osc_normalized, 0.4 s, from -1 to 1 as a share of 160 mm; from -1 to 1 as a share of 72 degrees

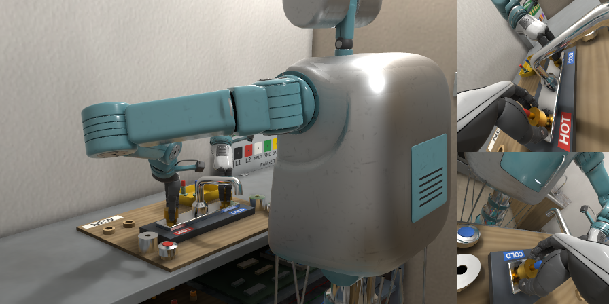R 440 -61 74, -1 0 -100, -63 78 1, 40, tips 15 19 124, 23 74 125, 6 74 125. L 443 141 73, -1 0 -100, -72 69 1, 41, tips 15 -19 124, 24 -74 126, 6 -74 126. Base. Camera -545 1053 546, 64 -73 -23, -75 -66 0

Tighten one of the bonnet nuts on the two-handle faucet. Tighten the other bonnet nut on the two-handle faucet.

[0.002, 0.002, -0.005, 0.004, -0.003, 0.615, 0.36, -0.001, 0.031, 0.000, 0.001, -0.022, 0.000, 0.000, -0.029, 0.000, 0.002, 0.002, 0.000, 0.002, 0.001, 0.614, 0.61, -0.001, -0.041, 0.000, 0.000, 0.036, 0.000, 0.000, 0.033, 0.000, 0.000, 0.000, 0.000]
